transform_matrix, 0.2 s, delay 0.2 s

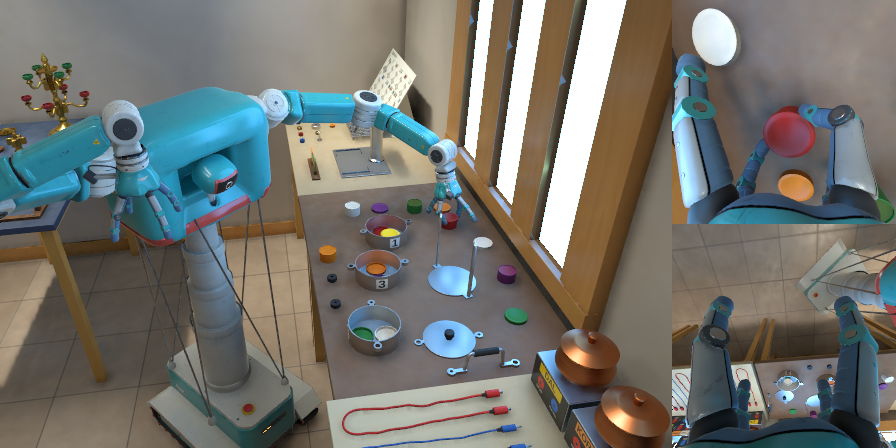R 315 -302 1162, 0 0 -100, 0 100 0, 126, tips 0 -73 123, 72 0 123, 0 72 123, -72 0 123. L 500 590 816, 25 -3 -97, -11 -99 0, 48, tips 0 30 123, 92 0 112, 0 -31 123, -91 0 113. Base. Camera 1259 -746 1761, -58 61 -54, 74 67 -3
right matrix: -1.000 0.001 -0.001 0.315 0.001 1.000 0.004 -0.302 0.001 0.004 -1.000 1.162; gripper: 0.126; thumb: 0.000 -0.073 0.123; index: 0.072 0.000 0.123; middle: 0.000 0.072 0.123; ring: -0.072 0.000 0.123
left matrix: 0.962 -0.113 0.249 0.500 -0.109 -0.994 -0.029 0.590 0.251 0.001 -0.968 0.816; gripper: 0.048; thumb: 0.000 0.030 0.123; index: 0.092 0.000 0.112; middle: 0.000 -0.031 0.123; ring: -0.091 0.000 0.113
base: 0.000 0.000 0.000

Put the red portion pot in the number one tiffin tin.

right matrix: -1.000 0.001 -0.002 0.315 0.001 1.000 0.004 -0.302 0.002 0.004 -1.000 1.162
left matrix: 0.961 -0.122 0.248 0.499 -0.118 -0.993 -0.031 0.587 0.250 0.001 -0.968 0.827; gripper: 0.033; thumb: 0.000 0.015 0.118; index: 0.083 0.000 0.118; middle: 0.000 -0.010 0.115; ring: -0.083 0.000 0.118
